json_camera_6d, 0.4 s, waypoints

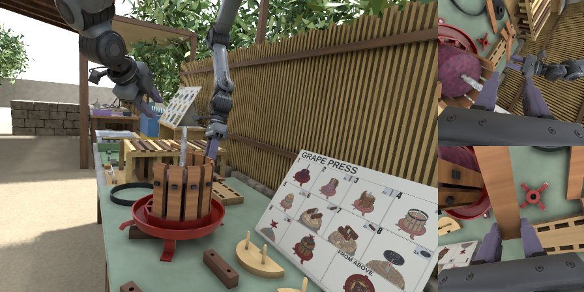R -34 40 937, -22 97 -15, -36 6 93, 33. L -180 -109 688, 27 45 85, 30 -88 37, 40. Base. Camera 396, 9 -98 -18
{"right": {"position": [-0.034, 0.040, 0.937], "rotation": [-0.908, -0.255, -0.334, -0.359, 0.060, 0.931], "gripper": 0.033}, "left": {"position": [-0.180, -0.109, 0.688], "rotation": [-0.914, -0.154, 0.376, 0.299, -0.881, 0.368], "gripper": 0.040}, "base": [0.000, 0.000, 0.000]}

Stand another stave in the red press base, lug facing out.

{"right": {"position": [-0.101, -0.008, 0.880], "rotation": [-0.466, -0.370, -0.804, -0.846, -0.079, 0.527], "gripper": 0.000}, "left": {"position": [-0.180, -0.109, 0.688], "rotation": [-0.914, -0.153, 0.376, 0.299, -0.880, 0.368], "gripper": 0.040}, "base": [0.000, 0.000, 0.000]}
